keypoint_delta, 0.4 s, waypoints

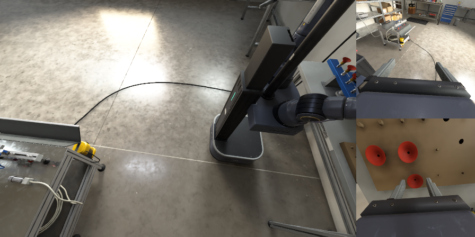R 1000 692 1, 0 100 0, 14 0 99, 56. L 488 438 1085, -89 41 -20, -22 0 98, 110. Base. Camera 735, 0 87 50, 100 0 0

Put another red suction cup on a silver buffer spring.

R500519501500499500499499500 L500500500500500500500500500
